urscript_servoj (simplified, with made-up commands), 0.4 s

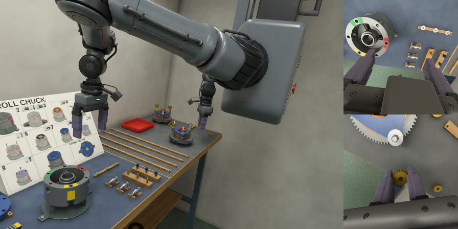R joints 88 84 -110 121 -70 -12 -99, 321 -426 954, 0 0 -100, 69 -73 0, 27. L joints 116 51 -124 113 -72 10 149, 447 293 1074, 0 0 -100, 0 -100 0, 94. Torso joints 590. Base. Camera -107 831 1376, 43 -86 -28, -87 -48 14
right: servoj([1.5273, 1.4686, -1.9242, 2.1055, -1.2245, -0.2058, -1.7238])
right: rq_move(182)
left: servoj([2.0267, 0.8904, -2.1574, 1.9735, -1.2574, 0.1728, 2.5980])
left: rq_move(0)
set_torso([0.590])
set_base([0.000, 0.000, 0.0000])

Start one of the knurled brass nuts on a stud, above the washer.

right: servoj([1.6391, 1.3831, -1.9367, 2.1077, -1.3010, -0.1424, -2.3470])
right: rq_move(209)
set_base([0.000, 0.000, -0.0001])
